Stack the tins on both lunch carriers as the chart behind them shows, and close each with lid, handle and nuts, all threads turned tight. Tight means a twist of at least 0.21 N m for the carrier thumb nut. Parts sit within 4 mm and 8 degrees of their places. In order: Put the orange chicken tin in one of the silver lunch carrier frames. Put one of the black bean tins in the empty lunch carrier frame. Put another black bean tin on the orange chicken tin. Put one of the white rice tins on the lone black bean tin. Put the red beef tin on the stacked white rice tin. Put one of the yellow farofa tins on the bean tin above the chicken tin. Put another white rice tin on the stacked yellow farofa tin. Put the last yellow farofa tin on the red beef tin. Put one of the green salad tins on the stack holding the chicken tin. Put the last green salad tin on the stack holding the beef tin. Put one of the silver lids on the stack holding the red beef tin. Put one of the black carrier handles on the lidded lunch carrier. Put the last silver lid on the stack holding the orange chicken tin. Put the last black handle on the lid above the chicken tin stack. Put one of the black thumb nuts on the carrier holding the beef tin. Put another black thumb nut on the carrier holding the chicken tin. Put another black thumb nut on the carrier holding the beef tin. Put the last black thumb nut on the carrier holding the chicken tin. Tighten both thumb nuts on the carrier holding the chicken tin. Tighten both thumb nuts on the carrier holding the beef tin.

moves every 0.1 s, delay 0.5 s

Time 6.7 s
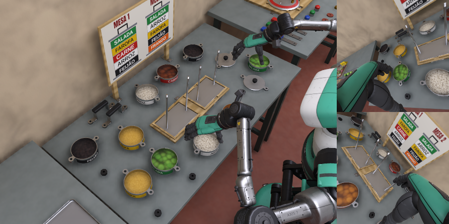C550 R594736521500600499405500530096t515488623i521606624m504606625r487607622l472604602e699707528 L541743423500600500596500471096t515512623i521394624m504394625r487393622l472396602e569725336

hold
R501496500 L501496500e499503502
R502488499500500501500e499499506 L502488500500500501500e499504506
R502478499e498494509 L502478500e501500508
R502472499e497486508 L502471500e503494509
R502471500e497480505 L502470500e504493510
R500474500e499478503 L500474499500500500500e505492509
R499478500e500476501 L499478500e506490507
R499480500e501475500 L499481500e506490506
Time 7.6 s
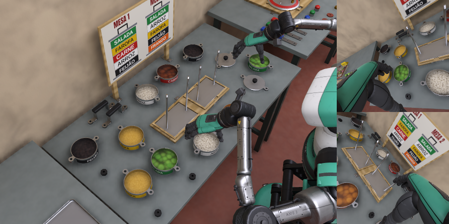C550 R595733521499600499405500530096t515488623i521606624m504606625r487607622l472604602e699707529 L541740423499600500596501471096t515512623i521394624m504394625r487393622l472396602e569726337

R499480500e501474500 L499481501e506492507
R499483500e501474500 L499484501e507494507
R498491500500500500500e501479500 L499491501500500499500e506500508
Re499490501 L499499500e503506506
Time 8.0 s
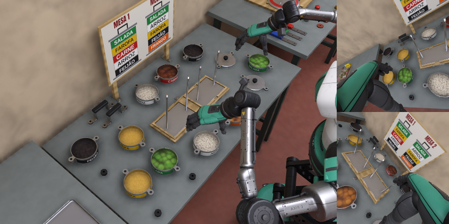C550 R595721521499600499405499530096t515488623i521606624m504606625r487607622l472604602e698700532 L542728423499600500596501471096t515512623i521394624m504394625r487393622l472396602e570722341

R499502500500500499500 Le500508504
hold
hold
hold
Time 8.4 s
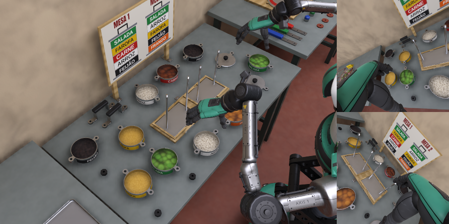C550 R595714521499600499405500530096t515488623i521606624m504606625r487607622l472604602e699689531 L541721423499600500596501472096t515512623i521394624m504394625r487393622l472396602e573719344

hold
B502503497
B508509492
B515517485
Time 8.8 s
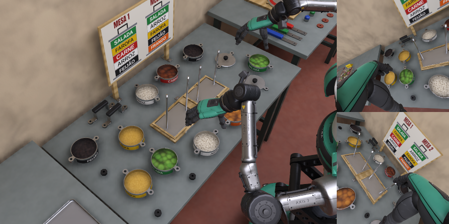C550 R594715521500600499405501530096t515488623i521606624m504606625r487607622l472604602e698687531 L541722423500600500596500472096t515512623i521394624m504394625r487393622l472396602e573721346

B522524478
B527530472
B533535467
B537539463
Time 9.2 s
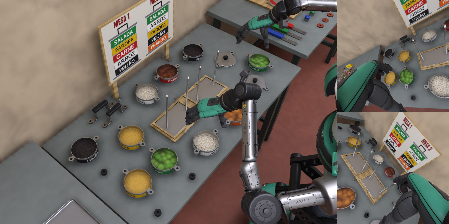C550 R595714521500600499405500531096t515488623i521606624m504606625r487607622l472604602e698687531 L541721424500600500596500471096t515512623i521394624m504394625r487393622l472396602e573721346

B541542460
B543545457
B544547456
R499500500 B544547455
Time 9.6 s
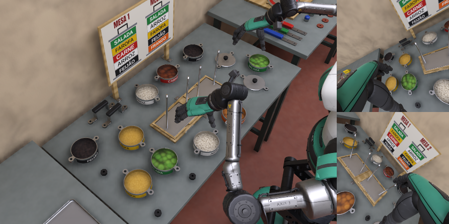C550 R590714519500600500407500537096t515488623i521606624m504606625r487607622l472604602e695687524 L530722425500600500594500465096t515512623i521394624m504394625r487393622l472396602e560721346

B543545457
B541543459
B538540462
B534536466
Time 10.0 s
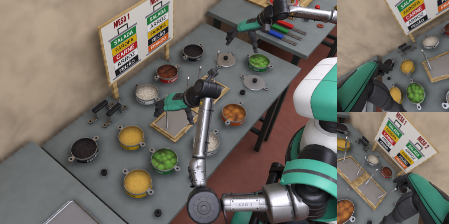C550 R582714517500600500412500547096t515488623i521606624m504606625r487607622l472604602e687687510 L512722430500600500589500455096t515512623i521394624m504394625r487393622l472396602e533721348

B529531471
B522525477
B516518483
B509510490
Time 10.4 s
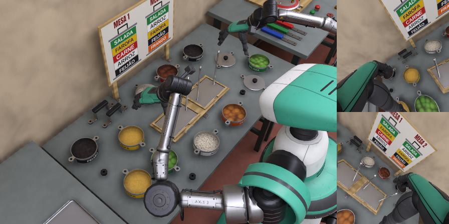C550 R573714515500600500418500557096t515488623i521606624m504606625r487607622l472604602e677687496 L493722438500600500583500444096t515512623i521394624m504394625r487393622l472396602e505721354

hold
hold
hold
hold
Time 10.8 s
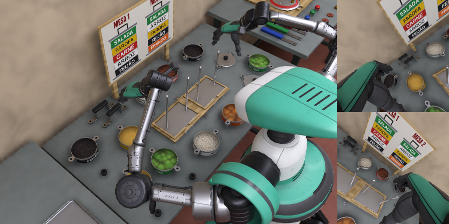C550 R567715515500600500423501563096t515488623i521606624m504606625r487607622l472604602e669687487 L482722444500600500579500438096t515512623i521394624m504394625r487393622l472396602e485721360

hold
hold
Lt500502500i500497499m500499500
Lt500509496i500489495m500493497r500497498l500499499
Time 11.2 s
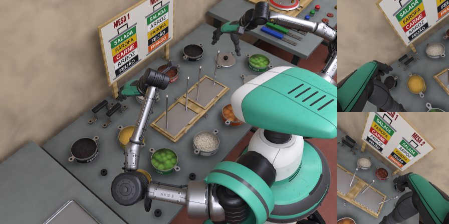C550 R568714515500600500423500564096t515488623i521606624m504606625r487607622l472604602e668687485 L481722445500600500578500437096t515512623i521394624m504394625r487393622l472396602e482721361

Lt500517490i500482488m500485490r500492495l499493496
Lt500519487i500482487m500484488r500483489l499489492
Lt501515488i500486488m500484488r500483488l498482484
Lt503508492i500492492
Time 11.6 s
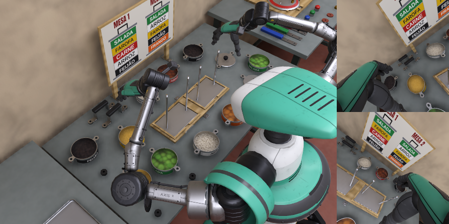C550 R567714515500600500423500564096t515488623i521606624m504606625r487607622l472604602e668687485 L481722445500600500578500437096t515512623i521394624m504394625r487393622l472396602e482721361

Lt500504496m500494495r500492494
Lt498501499r500495496l499496496
Ll499497496
Lt499500499l499496496 B492500500
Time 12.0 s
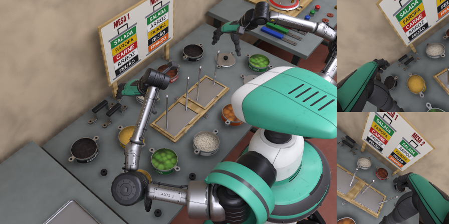C550 R568714515500600500423500564096t515488623i521606624m504606625r487607622l472604602e668687485 L481722445500600500578500437096t515531612i521376612m504378615r487380614l471388597e482721361

Ll499496496 B478500500
B461501500
B451501500
B449501500
